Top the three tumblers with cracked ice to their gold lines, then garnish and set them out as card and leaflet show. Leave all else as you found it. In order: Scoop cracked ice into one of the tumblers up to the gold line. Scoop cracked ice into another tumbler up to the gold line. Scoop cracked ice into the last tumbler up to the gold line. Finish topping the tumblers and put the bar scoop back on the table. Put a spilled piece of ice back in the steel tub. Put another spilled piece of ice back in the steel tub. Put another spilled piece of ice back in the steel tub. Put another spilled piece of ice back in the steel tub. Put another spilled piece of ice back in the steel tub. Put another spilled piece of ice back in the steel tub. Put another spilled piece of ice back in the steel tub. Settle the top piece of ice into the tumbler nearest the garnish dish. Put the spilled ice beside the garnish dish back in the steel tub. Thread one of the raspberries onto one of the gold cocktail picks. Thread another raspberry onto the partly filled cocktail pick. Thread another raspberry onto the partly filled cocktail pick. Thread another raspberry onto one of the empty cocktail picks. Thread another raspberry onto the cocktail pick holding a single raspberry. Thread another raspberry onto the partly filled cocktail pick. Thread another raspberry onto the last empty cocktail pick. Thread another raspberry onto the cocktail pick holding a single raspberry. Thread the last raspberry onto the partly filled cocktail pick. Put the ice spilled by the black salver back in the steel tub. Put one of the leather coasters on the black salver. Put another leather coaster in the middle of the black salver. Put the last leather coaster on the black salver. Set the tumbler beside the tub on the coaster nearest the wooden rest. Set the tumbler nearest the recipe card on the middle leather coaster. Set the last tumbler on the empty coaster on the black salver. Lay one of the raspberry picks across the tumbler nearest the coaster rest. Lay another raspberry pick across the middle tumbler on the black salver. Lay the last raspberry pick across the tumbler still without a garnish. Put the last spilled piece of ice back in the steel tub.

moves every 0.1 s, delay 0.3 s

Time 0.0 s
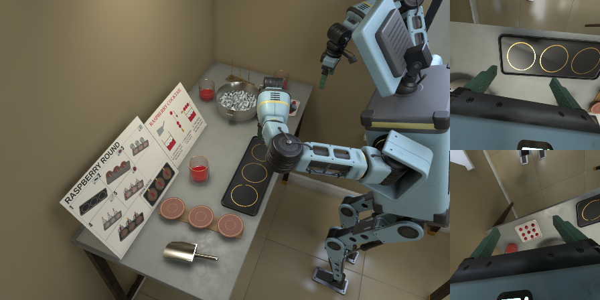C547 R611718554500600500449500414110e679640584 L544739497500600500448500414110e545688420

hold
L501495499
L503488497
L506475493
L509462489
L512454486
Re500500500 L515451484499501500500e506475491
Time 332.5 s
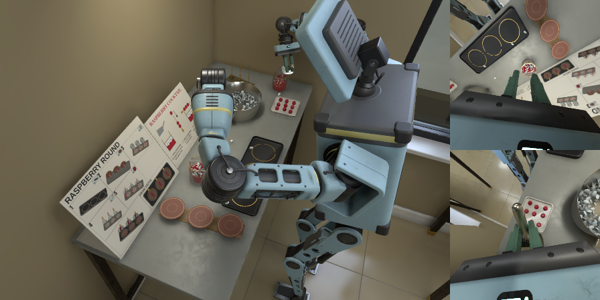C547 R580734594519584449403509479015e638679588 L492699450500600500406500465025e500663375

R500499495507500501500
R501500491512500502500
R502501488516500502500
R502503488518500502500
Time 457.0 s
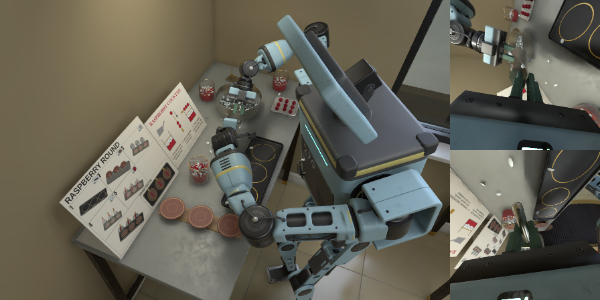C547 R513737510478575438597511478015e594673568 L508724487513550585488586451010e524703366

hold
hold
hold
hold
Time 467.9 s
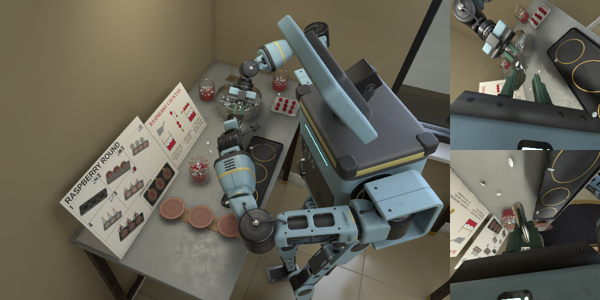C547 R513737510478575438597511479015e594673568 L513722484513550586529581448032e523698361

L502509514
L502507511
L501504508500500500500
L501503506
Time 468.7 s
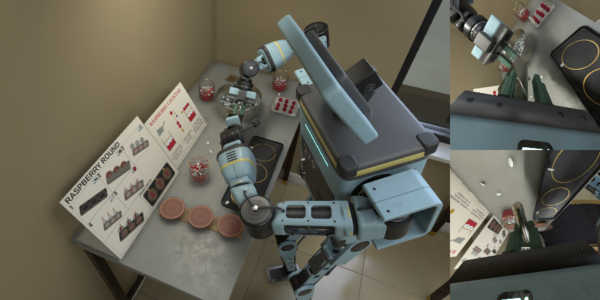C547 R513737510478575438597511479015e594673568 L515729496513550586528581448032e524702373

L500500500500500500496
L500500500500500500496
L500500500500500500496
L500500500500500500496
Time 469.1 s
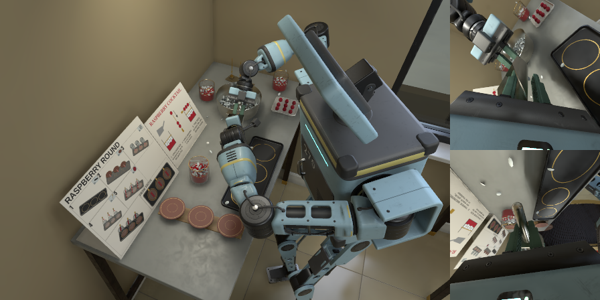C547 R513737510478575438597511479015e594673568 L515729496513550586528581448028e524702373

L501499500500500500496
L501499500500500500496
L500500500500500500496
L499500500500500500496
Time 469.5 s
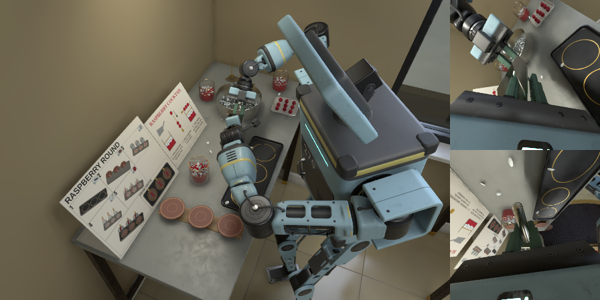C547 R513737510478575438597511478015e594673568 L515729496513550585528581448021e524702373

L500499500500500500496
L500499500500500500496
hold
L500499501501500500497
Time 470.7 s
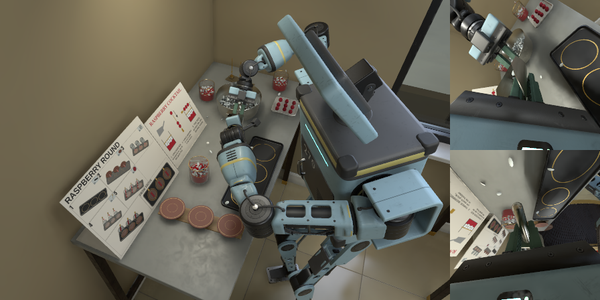C547 R513737510478575438597511479015e594673568 L515730496514551585528580447010e524701373

hold
hold
hold
hold
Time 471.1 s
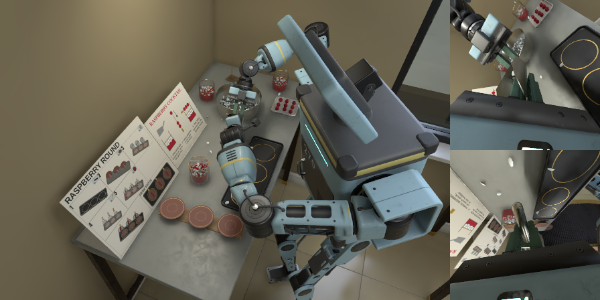C547 R513737510478575438597511478015e594673568 L515730496514551585528580447010e524701373

hold
hold
hold
hold
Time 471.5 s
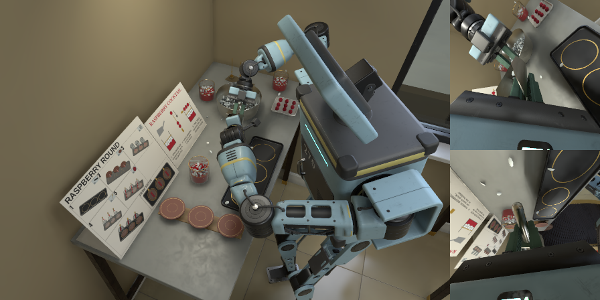C547 R513737510478575438597511478015e594673568 L516730496514551585528580447010e524701373

hold
hold
hold
hold
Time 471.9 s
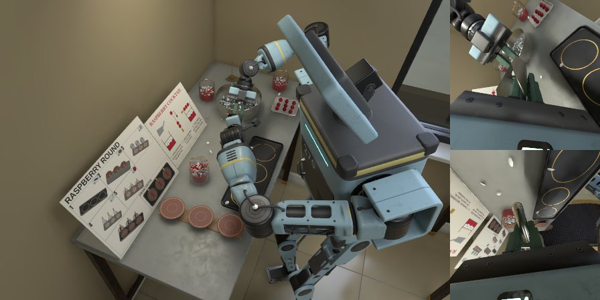C547 R513737510478575438597511478015e594673568 L516730496514551585528580447010e524701373

hold
hold
hold
hold
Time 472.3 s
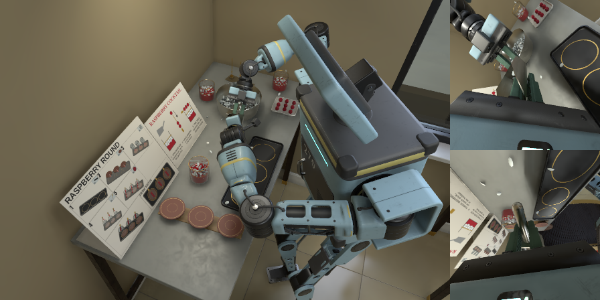C547 R513737510478575437597511478015e594673568 L516730496514551585528580447010e524701373

hold
hold
hold
hold
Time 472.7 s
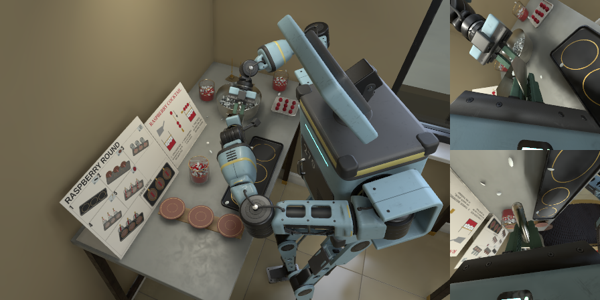C547 R513737510478575437597511478015e594673568 L516730496514551585528580448010e524702373

hold
hold
hold
hold
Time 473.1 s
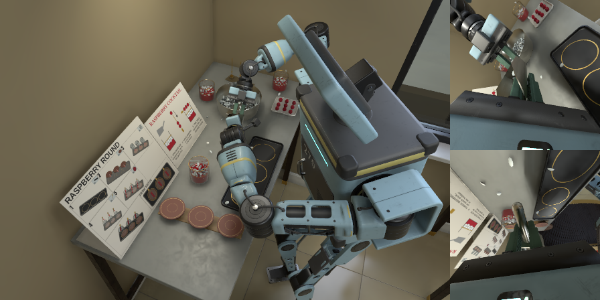C547 R513737510478575437597511478015e594673568 L515729496514551585528580448010e524702373

hold
hold
hold
hold
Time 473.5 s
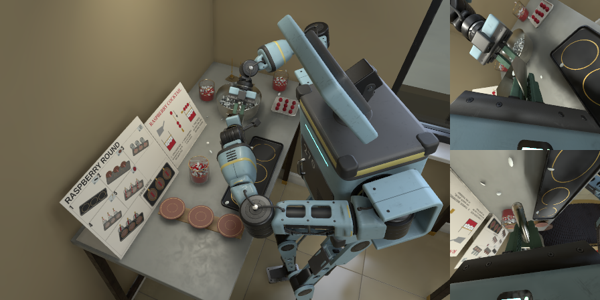C547 R513737510478575437597511478015e594673568 L515729496514551585528580448010e524702373

hold
hold
hold
hold
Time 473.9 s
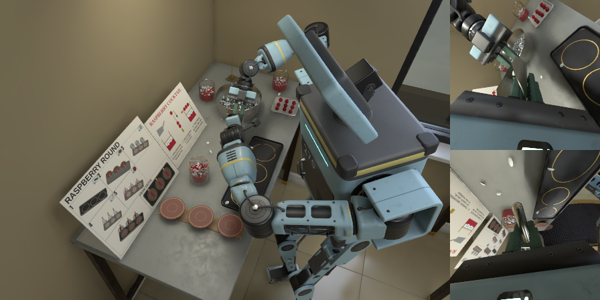C547 R513737510478575437597511478015e594673568 L515729496514551585528580448010e524702373

hold
hold
hold
hold
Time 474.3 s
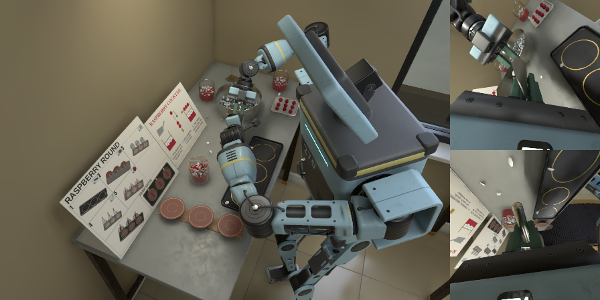C547 R513737510478575437597511478015e594673568 L515729496514551585528580448010e524702373

hold
hold
hold
hold
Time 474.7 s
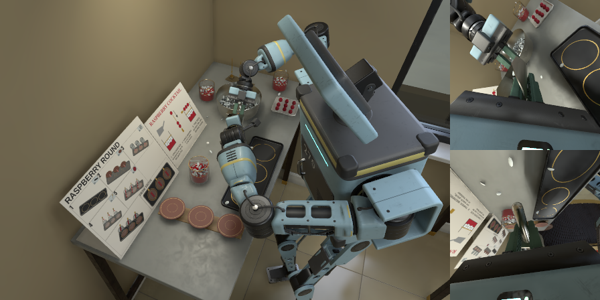C547 R513737510478575437597511478015e594673568 L515729496514550585528580448010e524702373

hold
hold
hold
hold
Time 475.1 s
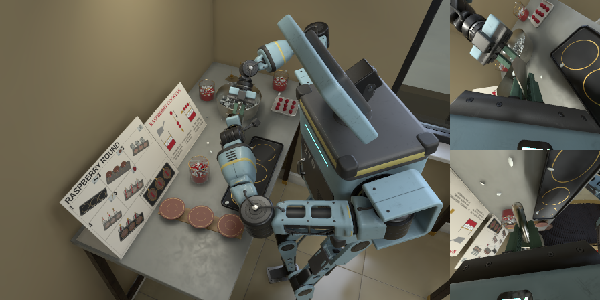C547 R513737510478575437597511478015e594673568 L515729496514550585528581448010e524702373

hold
hold
hold
hold
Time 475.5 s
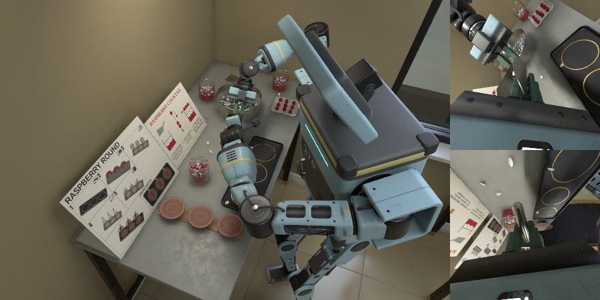C547 R513737510478575437597511478015e594673568 L515729496514550585528581448010e524702373

hold
hold
hold
hold
hold
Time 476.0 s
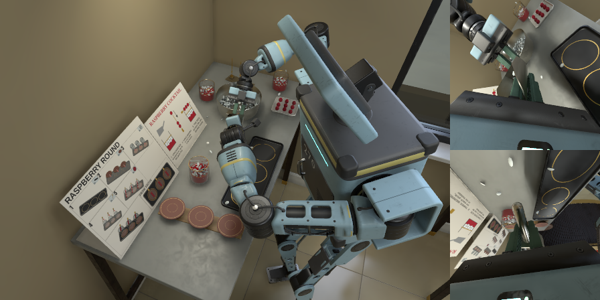C547 R513737510478575437597511478015e594673568 L515729496514550585528581448010e524702373

hold
hold
hold
hold
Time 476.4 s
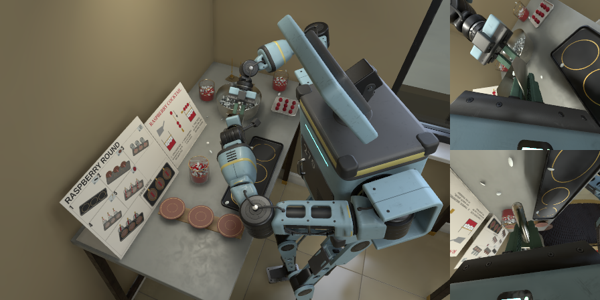C547 R513737510478575437597511478015e594673568 L515729496514550585528581448010e524702373

hold
hold
hold
hold
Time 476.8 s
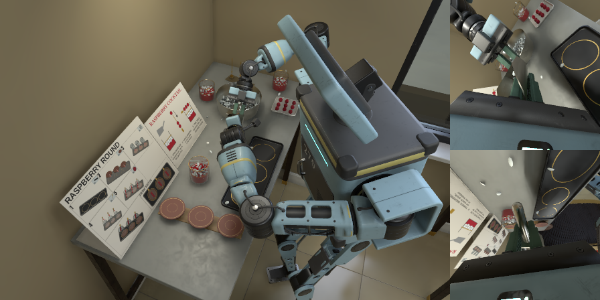C547 R513737510478575437597511478015e594673568 L515729496514550585528581448010e524702373

hold
hold
hold
hold
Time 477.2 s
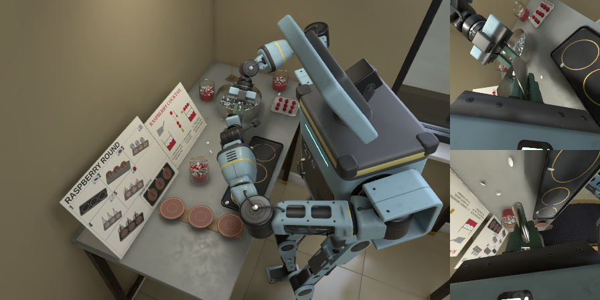C547 R513737510478575437597511478015e594673568 L515729496514550585528581448010e524702373

hold
hold
hold
hold
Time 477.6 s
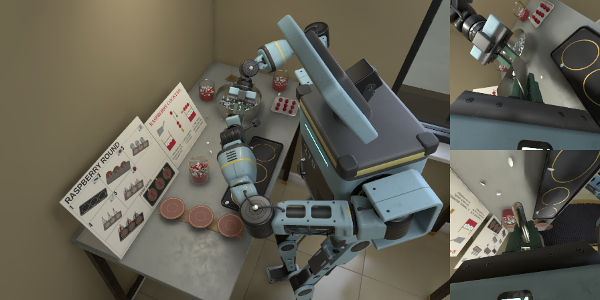C547 R513737510478575437597511479015e594673568 L516729496514550585528581448010e524702373

hold
hold
hold
hold
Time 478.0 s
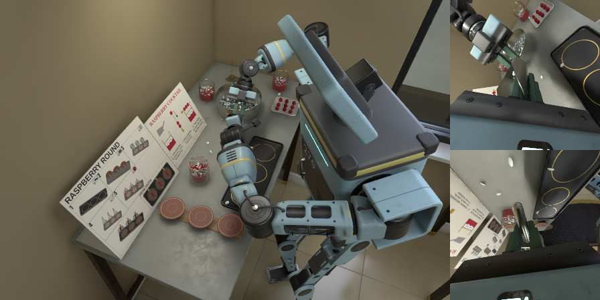C547 R513737510478575437597511478015e594673568 L515729496514550585528581448010e524702373

hold
hold
hold
hold
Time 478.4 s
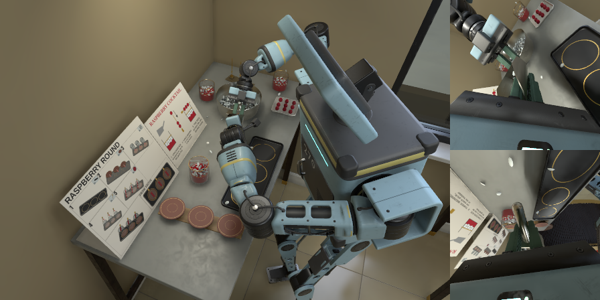C547 R513737510478575437597511478015e594673568 L515729496514550585528581448010e524702373

hold
hold
hold
hold
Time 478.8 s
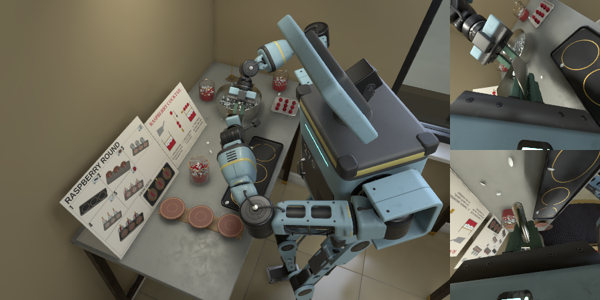C547 R513737510478575437597511478015e594673568 L515729496514550585528581448010e524702373

hold
hold
hold
hold
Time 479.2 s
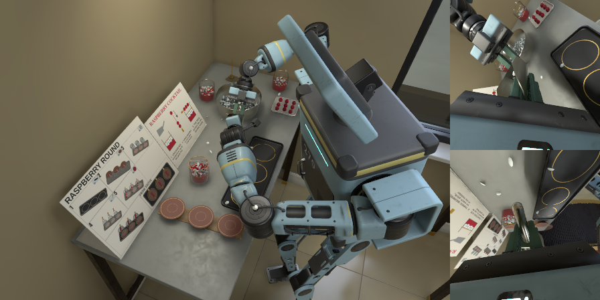C547 R513737510478575437597511478015e594673568 L515729496514550585528581448010e524702373

hold
hold
hold
hold
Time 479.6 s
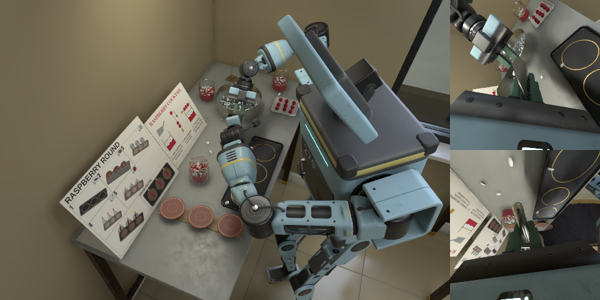C547 R513737510478575437597511478015e594673568 L515729496514550585528581448010e524702373

hold
hold
hold
hold
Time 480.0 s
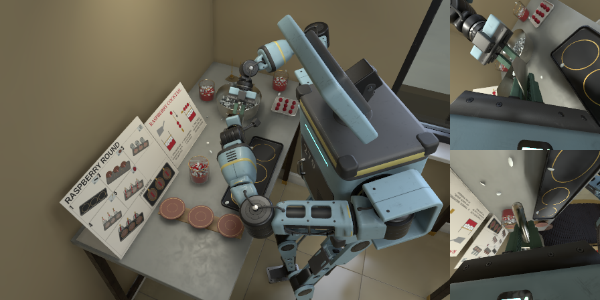C547 R513737510478575437597511478015e594673568 L515729496514550585528581448010e524702373

hold
hold
hold
hold
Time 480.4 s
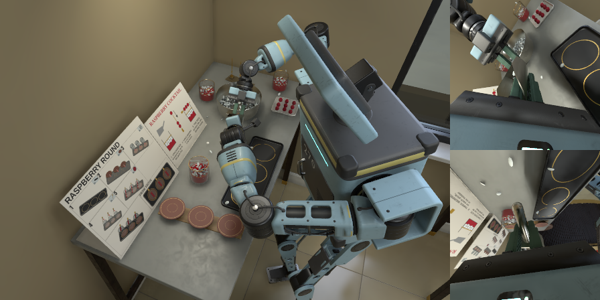C547 R513737510478575437597511478015e594673568 L515729496514550585528581448010e524702373

hold
L499498498
L499497496
L499496493
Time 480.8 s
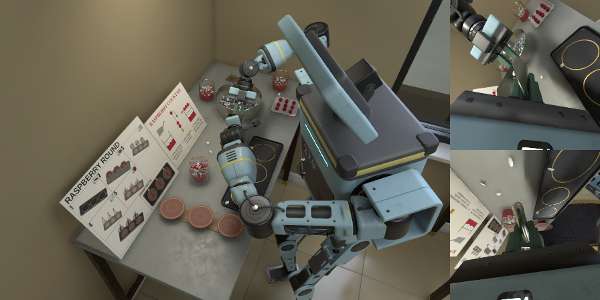C547 R513737510478575437597511478015e594673568 L515729496514550585528581448010e524702373

L498495490
L497494489
L498493490
L498494490
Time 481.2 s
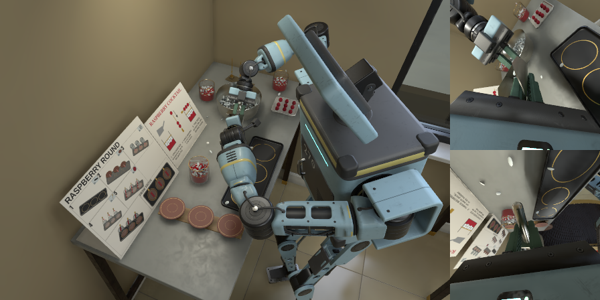C547 R513737509478575437597511479015e594673568 L515728494514550585528581448010e524701372

L499495491e497494490
L499495491e498493491
L498494490e499496490
L499493491
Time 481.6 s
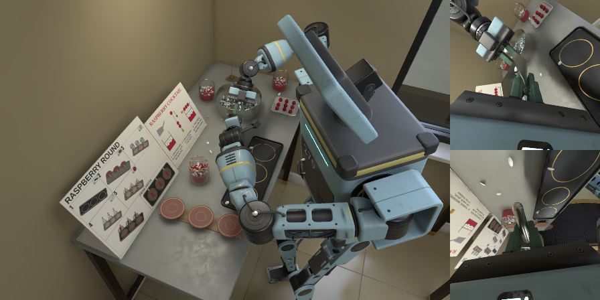C547 R513737510478575437597511478015e594673568 L514726490513550586528581448010e523700368

L499496491
L499495491
L499495491
L498495491
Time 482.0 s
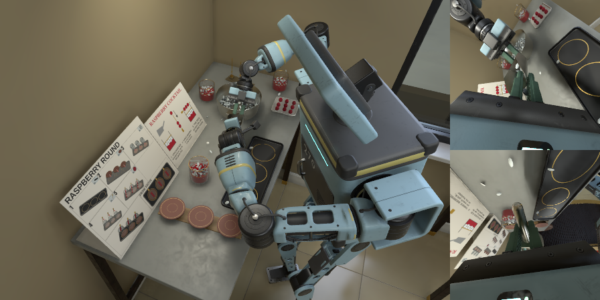C547 R513737510478575438597511478015e594673568 L514724486513550586528581448009e523698363

L499495491
L499495491
L498494492
L498493494499502503500
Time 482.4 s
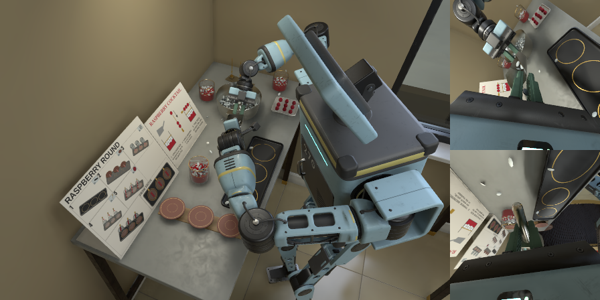C547 R513737510478575438597511479015e594673568 L513721482513550586529581448009e523697360

L497492497499504507500
L496489501499506510500
L496488504498509513500
L495487506497510515500
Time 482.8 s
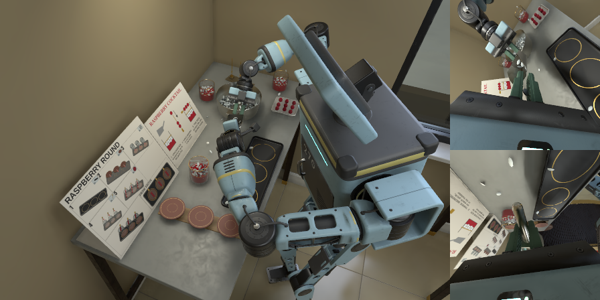C547 R513737510478575438597511479015e594673568 L513719478514551585527581447009e523696357

L495488507497509514500
L497495510496506511500
L500503514494504507500
L502510517493502504500
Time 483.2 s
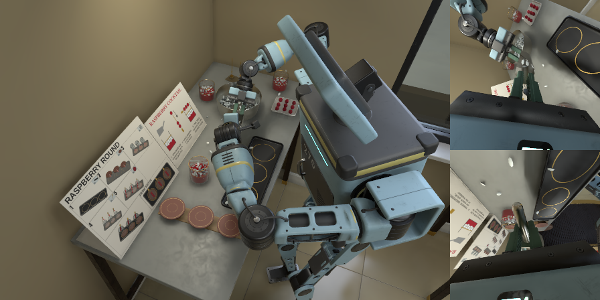C547 R513737510478575438597511479015e594673568 L511714479514555582508582444009e522691360

L503513519493500502500e501488525
L503512516493500501500e502490522
L502508511495500501500
L501504505
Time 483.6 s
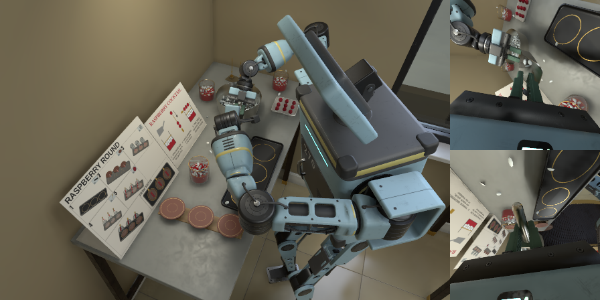C547 R513737510478575438597511479015e594673568 L510714485512564576490577437010e521687369

L500501501
hold
hold
hold
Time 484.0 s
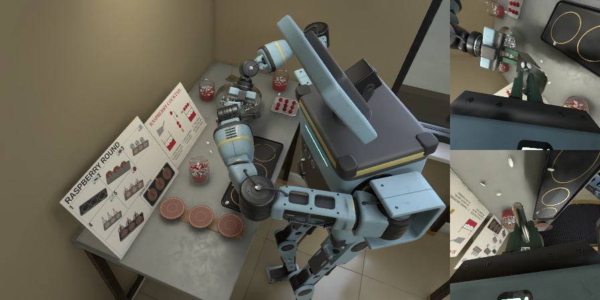C547 R513737510478575438597511479015e594673568 L511718491511570571489572431010e522684377

hold
L500500500500500500513
hold
hold
hold
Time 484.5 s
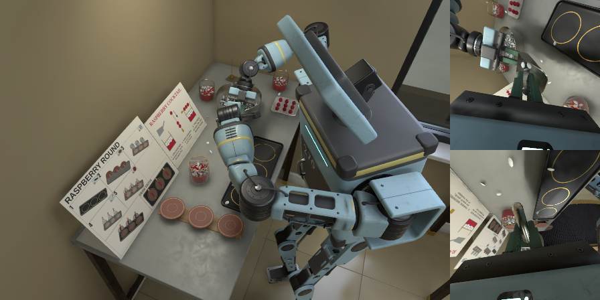C547 R513737510478575438597511479015e594673568 L511718491511570571489572431010e522684376

L500500500500500500505
hold
hold
hold
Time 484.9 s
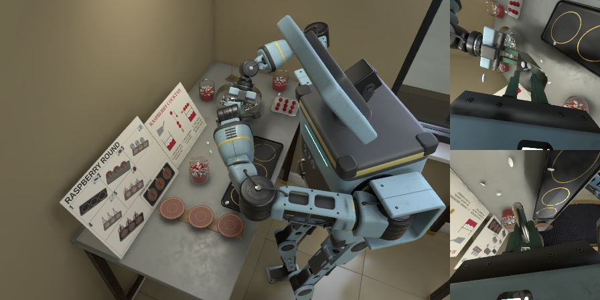C547 R513737510478575438597511479015e594673568 L511718491511570571490572431023e522684376

hold
hold
L500499498
L499495491503500500500
